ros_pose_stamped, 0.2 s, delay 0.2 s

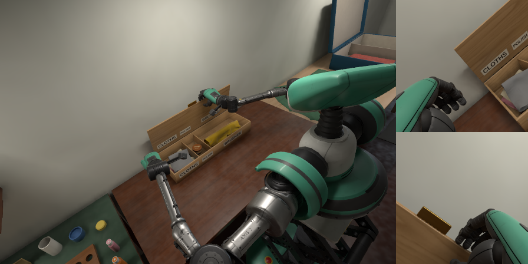R 691 -8 1076, 72 1 -69, 69 0 72, 23, tips 15 27 124, 21 65 125, 4 65 125, -13 67 122, -27 69 109. L 511 413 1028, 29 -5 -95, -94 16 -30, 49, tips 15 -14 124, 21 -79 125, 4 -79 125, -13 -79 121, -28 -82 109. Base. Camera -99 560 1692, 64 -40 -65, -63 -76 -15
right_pose: {position: {x: 0.6908, y: -0.0084, z: 1.0759}, orientation: {x: 0.649, y: 0.652, z: 0.278, w: 0.275}}
right_gripper: {position: 0.0228}
right_thumb: {thumb_x: 0.0147, thumb_y: 0.0274, thumb_z: 0.1243}
right_index: {index_x: 0.0209, index_y: 0.0650, index_z: 0.1255}
right_middle: {middle_x: 0.0039, middle_y: 0.0654, middle_z: 0.1250}
right_ring: {ring_x: -0.0127, ring_y: 0.0668, ring_z: 0.1217}
right_little: {little_x: -0.0275, little_y: 0.0686, little_z: 0.1090}
left_pose: {position: {x: 0.5111, y: 0.4129, z: 1.0279}, orientation: {x: -0.637, y: 0.756, z: -0.116, w: 0.097}}
left_gripper: {position: 0.0495}
left_thumb: {thumb_x: 0.0148, thumb_y: -0.0144, thumb_z: 0.1243}
left_index: {index_x: 0.0212, index_y: -0.0788, index_z: 0.1253}
left_middle: {middle_x: 0.0036, middle_y: -0.0790, middle_z: 0.1254}
left_ring: {ring_x: -0.0126, ring_y: -0.0795, ring_z: 0.1213}
left_little: {little_x: -0.0277, little_y: -0.0816, little_z: 0.1093}
base: {forward: 0.0000, left: 0.0000, turn_left: 0.000}

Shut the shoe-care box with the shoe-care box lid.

right_pose: {position: {x: 0.6924, y: -0.0090, z: 1.0783}, orientation: {x: 0.651, y: 0.653, z: 0.275, w: 0.273}}
right_gripper: {position: 0.0219}
right_thumb: {thumb_x: 0.0150, thumb_y: 0.0278, thumb_z: 0.1243}
right_index: {index_x: 0.0209, index_y: 0.0662, index_z: 0.1248}
right_middle: {middle_x: 0.0033, middle_y: 0.0644, middle_z: 0.1252}
right_ring: {ring_x: -0.0126, ring_y: 0.0648, ring_z: 0.1217}
right_little: {little_x: -0.0275, little_y: 0.0666, little_z: 0.1090}
left_pose: {position: {x: 0.5116, y: 0.4126, z: 1.0278}, orientation: {x: -0.637, y: 0.756, z: -0.116, w: 0.097}}
left_thumb: {thumb_x: 0.0149, thumb_y: -0.0142, thumb_z: 0.1243}
left_index: {index_x: 0.0212, index_y: -0.0785, index_z: 0.1253}
left_middle: {middle_x: 0.0037, middle_y: -0.0791, middle_z: 0.1253}
left_ring: {ring_x: -0.0126, ring_y: -0.0794, ring_z: 0.1214}
left_little: {little_x: -0.0277, little_y: -0.0818, little_z: 0.1093}
base: {forward: 0.0000, left: -0.0001, turn_left: 0.000}
